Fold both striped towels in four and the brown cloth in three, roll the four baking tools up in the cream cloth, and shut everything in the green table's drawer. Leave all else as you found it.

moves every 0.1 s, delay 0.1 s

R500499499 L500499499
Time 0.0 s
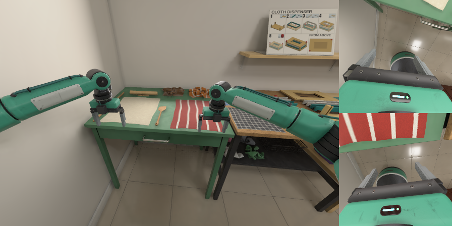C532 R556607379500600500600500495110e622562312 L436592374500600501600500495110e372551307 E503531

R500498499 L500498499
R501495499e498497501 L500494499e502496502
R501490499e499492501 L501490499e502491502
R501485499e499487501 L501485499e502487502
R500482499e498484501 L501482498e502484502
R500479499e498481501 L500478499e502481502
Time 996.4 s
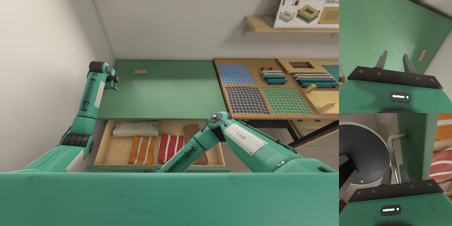C555 R489705279501597526501474597020e558618314 L418651411501591542501458591045e410628298 E500555

R501500499501500500497
hold
R501499499500500500497
hold
R500499499500500500497
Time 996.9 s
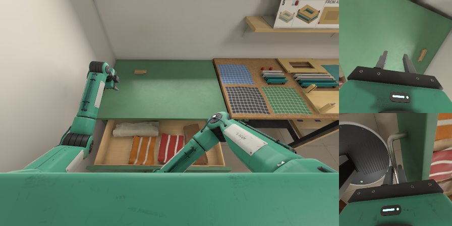C555 R489705279501596526501474596014e558618314 L418651411501591542501458591045e410628298 E500555

hold
R500500498500500500497
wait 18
R500500500
R500500502501500501500
R500500505502500501500
R501500509503500500500
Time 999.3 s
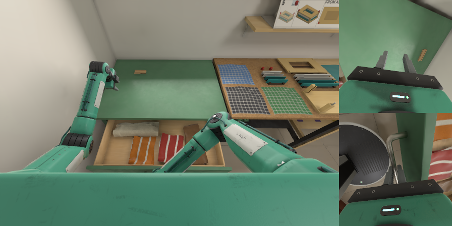C555 R489705280500596528501472596012e558618315 L418651411501591542501458591045e410628298 E500555

R501500513504500500500
R501499515505500500500
R501499516505500500500
R501499517505500500500e505501500
R501500517506500500500e510506496
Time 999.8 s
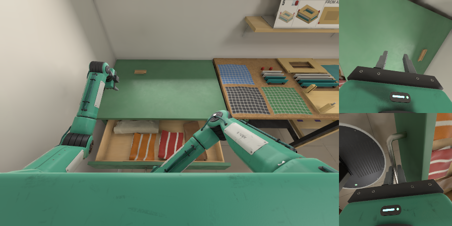C555 R489705286501594534501466594012e558617315 L418651411501591542501458591045e410628298 E500555

R501500517506500500500e507504497
R501500518506500500500
R501499519506500500500
R501499518506500500500
R501499517506500500500
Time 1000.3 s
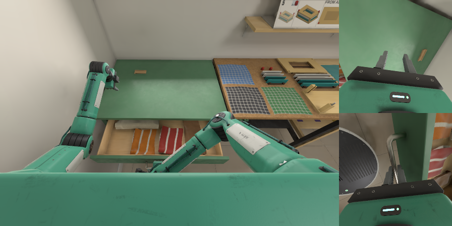C555 R489705296501590544501456590012e561617315 L418651411501591542501458591045e410628298 E500555

R501499517506500500500
R501499517506500500500
R501499517506500500500
R501499517506500500500e504501500
R501499517506500500500e508506496
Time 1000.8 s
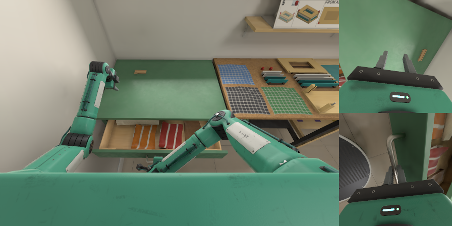C555 R489705304501586552501448586012e561616316 L418651411501591542501458591045e410628298 E500555

R501499516505500500500e507504497
R501499516505500500500
R501499518506500500500
R501499517506500500500
R501499517506500500500
